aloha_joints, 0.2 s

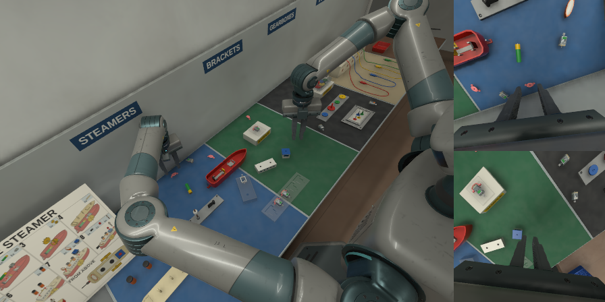R joints 128 42 -125 126 -68 69 119, 468 -212 106, -6 1 -100, -75 -66 3, 17. L joints 99 28 -102 69 -84 80 -151, 774 217 61, 12 -1 -99, 20 98 2, 44. Torso joints 570. Base. Camera 173 387 786, 51 -40 -76, -70 -70 -11
[1.729, 0.486, -1.777, 1.207, -1.469, 1.398, -2.630, 0.34, 2.238, 0.734, -2.183, 2.193, -1.179, 1.208, 2.080, 0.13, 0.570, 0.000, 0.000, 0.000]

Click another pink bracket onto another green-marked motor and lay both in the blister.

[1.730, 0.486, -1.776, 1.207, -1.468, 1.399, -2.630, 0.34, 2.217, 0.904, -2.196, 2.072, -1.246, 1.323, 2.134, 0.13, 0.569, 0.000, 0.000, 0.000]
